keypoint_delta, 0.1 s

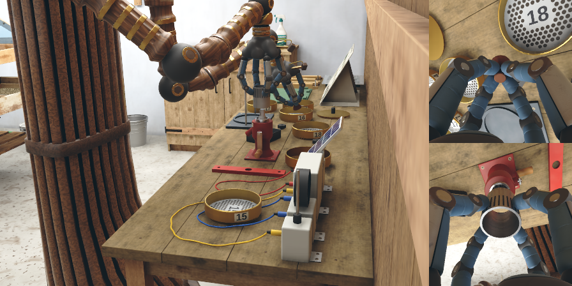R 149 316 1633, 0 100 0, -98 0 -21, 52, tips 0 -36 178, 36 0 178, 1 36 177, -36 0 178. L 311 427 1951, 40 90 17, 14 12 -98, 11, tips 0 15 178, 15 0 179, 0 -15 179, -15 0 178. Camera 555, -1 29 96, 100 4 0

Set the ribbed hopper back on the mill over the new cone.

R500500500486499497515499503t500518491i474500487m500474487r526500487 L500500500499499511502501491t501479487i470502480m501530480r527500481
